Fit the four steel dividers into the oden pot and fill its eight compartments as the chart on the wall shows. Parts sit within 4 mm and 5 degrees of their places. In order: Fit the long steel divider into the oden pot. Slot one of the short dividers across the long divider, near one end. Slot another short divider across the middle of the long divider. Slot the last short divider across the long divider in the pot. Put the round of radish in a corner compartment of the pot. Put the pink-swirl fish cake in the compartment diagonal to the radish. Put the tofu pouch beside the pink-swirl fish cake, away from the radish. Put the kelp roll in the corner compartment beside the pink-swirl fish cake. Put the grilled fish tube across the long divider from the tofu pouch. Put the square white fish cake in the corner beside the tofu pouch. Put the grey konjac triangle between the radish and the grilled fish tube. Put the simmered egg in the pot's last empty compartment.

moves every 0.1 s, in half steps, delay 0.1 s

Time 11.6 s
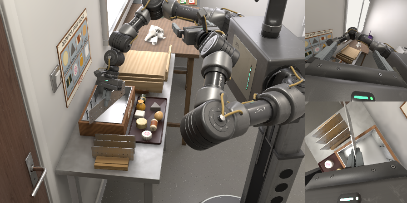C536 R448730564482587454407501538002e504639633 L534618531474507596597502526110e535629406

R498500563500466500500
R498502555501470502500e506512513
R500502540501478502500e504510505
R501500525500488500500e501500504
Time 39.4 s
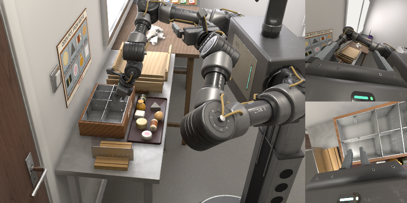C536 R459731559456590504509499600021e496636608 L534618531474507596597502526110e535629406

R519502396500498500503
R519502396500498500500
R518502394
R518502394500498500500
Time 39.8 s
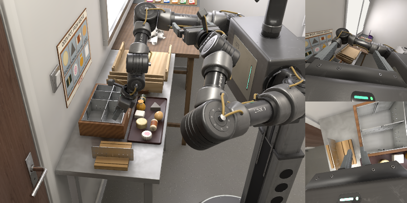C536 R463731537456590504508500600024e494638586 L534618531474507596597502526110e535629406

R519502396
R514500408500498500500
R514500421e517500424
R510500443e514500443
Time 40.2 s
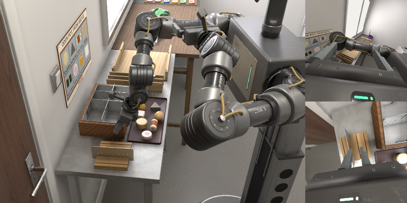C536 R466732516456590503506499600024e497640567 L534618531474507596597502526110e535629406

R506500465
R503500482
R501500496
R500500500
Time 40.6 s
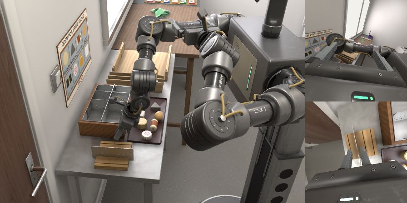C536 R467732511456590503506499600024e498640562 L534618531474507596597502526110e535629406

R500500500
hold
hold
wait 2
R500516500
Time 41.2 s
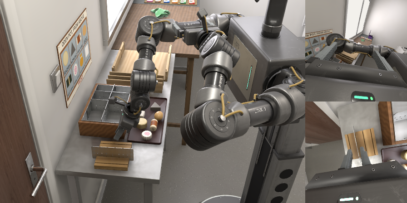C536 R467732511456590503506500600024e498640562 L534618531474507596597502526110e535629406

R500534500
R501564498
R499586498
R500588500
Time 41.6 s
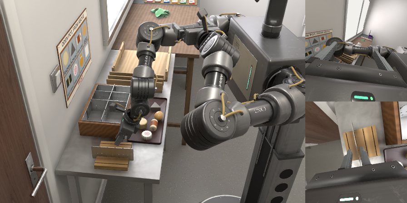C536 R467744511456590503506500600024e499650560 L534618531474507596597502526110e535629406

R501578502
R502556499
R502536499
R500518500
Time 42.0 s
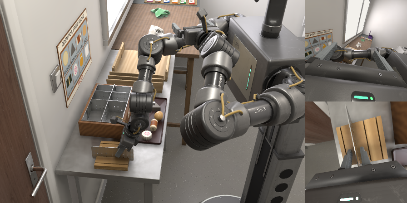C536 R467757511456590503506500600024e500659558 L534618531474507596597502526110e535629406

R501510502
hold
hold
R500498500500500500475
hold
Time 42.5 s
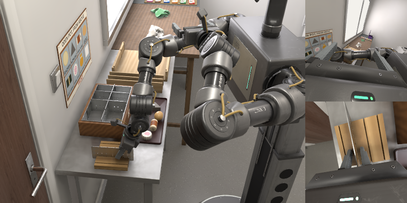C536 R467758511456590503506500600024e500660559 L534618531474507596597502526110e535629406

hold
hold
hold
hold
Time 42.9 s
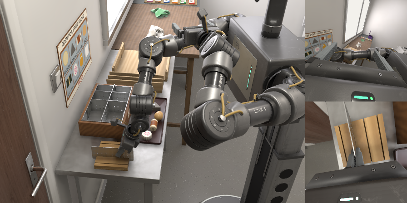C536 R467758511456590503506499600002e500660558 L534618531474507596597502526110e535629406

R500486500
R500466500
R498438501e493450504
R501418504
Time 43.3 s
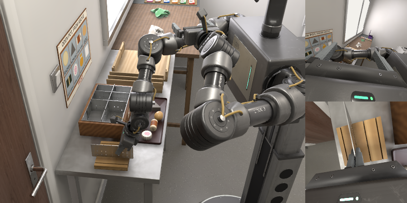C536 R467749511456590503506500600002e499655559 L534618531474507596597502526110e535629406

R496412522
R490418543499500498500
R483436568499502496500
R478452586498502494500
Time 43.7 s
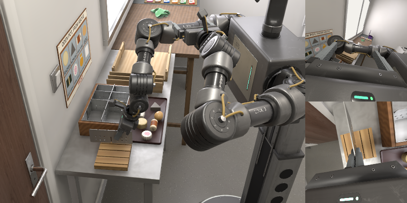C536 R465735519457590503507500600002e496642570 L534618531474507596597502526110e535629406

R476468595500502494500
R476478599501502496500e493474594
R476488599501502496500e497484595
R478498599501502496500e503488591
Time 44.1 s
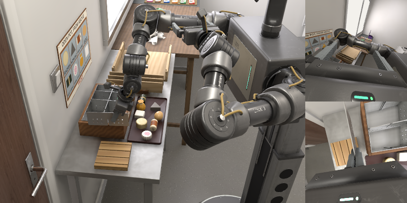C536 R460730540461592503508500600002e494637591 L534618531474507596597502526110e535629406

R478504599501502496500
R476504599499504496500
R479506588499502496500
R482506572501502498500
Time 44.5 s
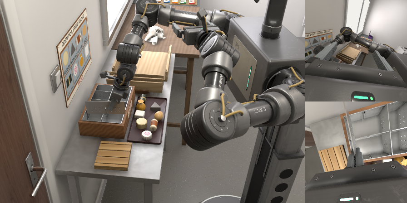C536 R455731561464593503509500600002e496637609 L534618532474507596597502526110e536629406

R490502549
R493500531
R496498514500500500500
R498498507
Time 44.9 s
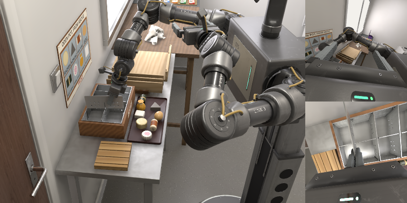C536 R453732568465594504510500599002e497637615 L534618531474507596597502526110e536629406

hold
hold
hold
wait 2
R502510499
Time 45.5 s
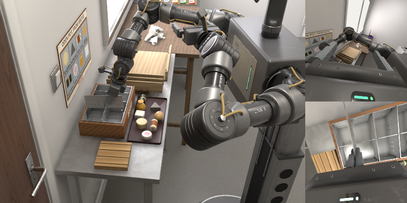C536 R453732569465594504510500599002e497637615 L534618531474507596597502526110e535629406

R502520501
R501526502
R498522501
R498518501500500500500
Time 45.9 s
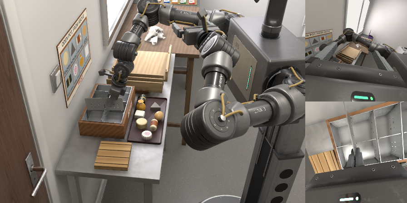C536 R453737569465594504510500599002e497641615 L534618531474507596597502526110e535629406

R496512499
R496514499500500506500
R500518500501500510500e499508498
R504522501502500512500
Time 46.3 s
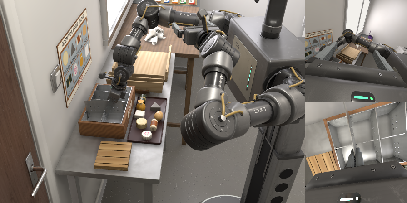C536 R452740569462592504510500599002e497643614 L534618531474507596597502526110e535629406

R504526499502500512500
R504536501500500508500
R502540499
R502536499
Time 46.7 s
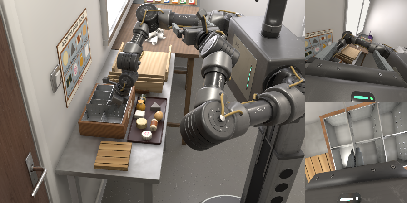C536 R453748569457590505510500599002e497648614 L534618531474507596597502526110e535629406

R502530499501500502500
R502518499
R502510499
hold
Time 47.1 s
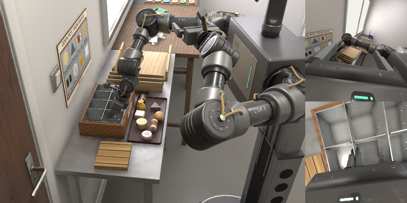C536 R453752569456590505510499599002e496652613 L534618531474507596597502526110e535629406

hold
R500502500500500500512
hold
hold
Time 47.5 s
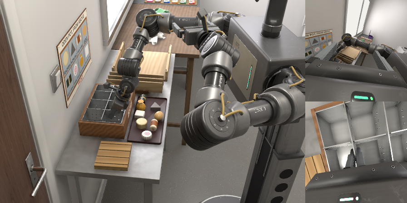C536 R453753569456590505510499599014e496652613 L534618531474507596597502526110e535629406

hold
hold
hold
hold
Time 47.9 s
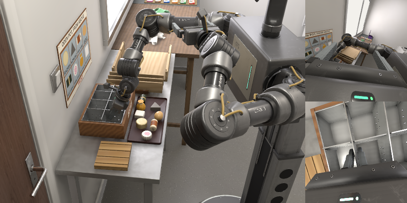C536 R453753569456590505510499599014e496652613 L534618531474507596597502526110e535629406

R501484502
R501466502
R500438500
R506420500499498498510e501440510
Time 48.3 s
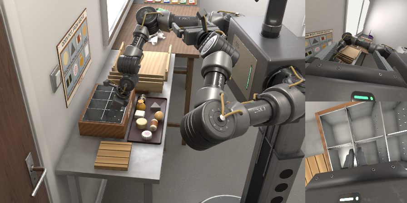C536 R453746569456590505510500599014e497647614 L534618531474507596597502526110e535629406

R531428499501486496500
R558450499502470491535
R577478500503464489500
R584498502503464489530
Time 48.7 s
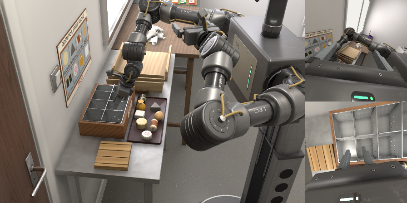C536 R463734568460592498493499600048e499638621 L534618531474507596597502526110e535629406

R582518502503462489500
R575532500503462489500
R566550499503464489500e506528519
R556558500502464491500
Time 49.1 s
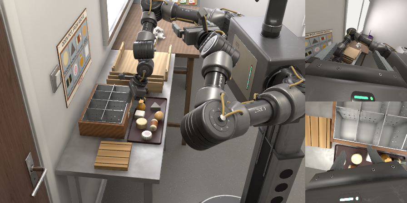C536 R480741569469595491466498594065e501641627 L534618531474507596597502526110e535629406

R548562500502466491500
R542558502502472491500
R529542500500480494500
R519528501501486496500
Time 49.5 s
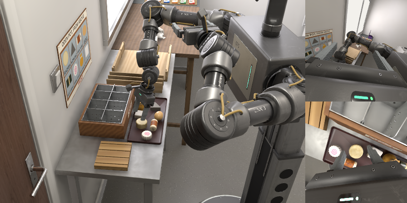C536 R488752569477596486447500585065e502649630 L534618532474507596597502526110e535629406

R508514500
R504506501499498498500
R502502499
hold
